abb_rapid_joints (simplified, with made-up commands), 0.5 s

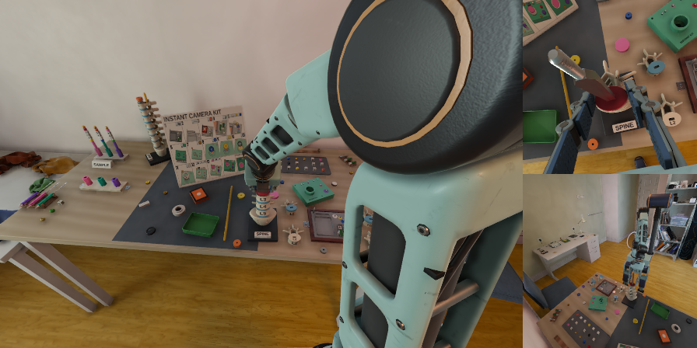R joints -27 9 -8 125 -31 19 48, 521 117 222, 52 -2 -86, -4 -100 0, 46. Torso joints 441. Base. Camera 6 133 703, 77 -2 -63, -2 -100 0
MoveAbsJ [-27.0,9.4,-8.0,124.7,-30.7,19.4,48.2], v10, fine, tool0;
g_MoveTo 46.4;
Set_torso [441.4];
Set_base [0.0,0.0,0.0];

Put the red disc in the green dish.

MoveAbsJ [-24.3,2.5,-4.9,118.2,-21.0,31.9,36.8], v200, fine, tool0;
g_MoveTo 38.8;
